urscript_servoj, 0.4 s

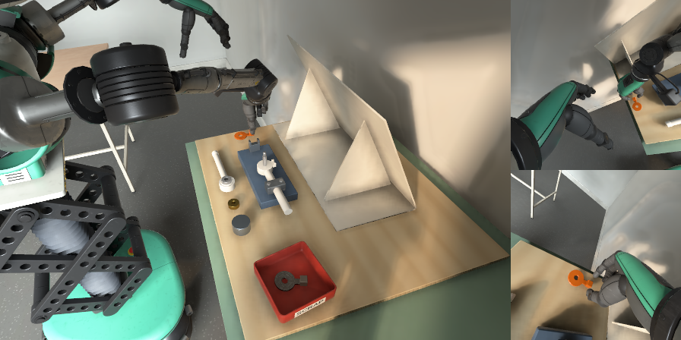R joints -61 142 51 83 143 -41 -56, 573 -120 45, -1 0 -100, 31 95 0, 15, tips 15 26 124, 15 68 126, 6 44 74, -10 40 66, -21 39 60. L joints 115 18 -79 98 71 -97 77, 496 -41 261, 0 0 -100, -100 0 0, 96, tips 15 12 123, 21 -106 124, 4 -106 125, -13 -107 122, -28 -104 102. Torso joints 220. Camera 268 -786 533, 31 67 -67, 89 -46 -5
servoj([-1.0588, 2.4836, 0.8974, 1.4529, 2.4979, -0.7195, -0.9699]) # right
rq_move(214) # right
set_thumb([0.015, 0.026, 0.124]) # right
set_index([0.015, 0.068, 0.126]) # right
set_middle([0.006, 0.044, 0.074]) # right
set_ring([-0.010, 0.040, 0.066]) # right
set_little([-0.021, 0.039, 0.060]) # right
servoj([2.0034, 0.3205, -1.3730, 1.7149, 1.2368, -1.6933, 1.3400]) # left
rq_move(0) # left
set_thumb([0.015, 0.012, 0.123]) # left
set_index([0.021, -0.106, 0.124]) # left
set_middle([0.004, -0.106, 0.125]) # left
set_ring([-0.013, -0.107, 0.122]) # left
set_little([-0.028, -0.104, 0.102]) # left
set_torso([0.220])

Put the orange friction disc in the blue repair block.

servoj([-1.1018, 2.4761, 0.9125, 1.4616, 2.4377, -0.6778, -0.9209]) # right
rq_move(215) # right
set_thumb([0.015, 0.025, 0.125]) # right
set_little([-0.021, 0.040, 0.060]) # right
servoj([1.9993, 0.3213, -1.3759, 1.7162, 1.2346, -1.6902, 1.3412]) # left
set_torso([0.222])
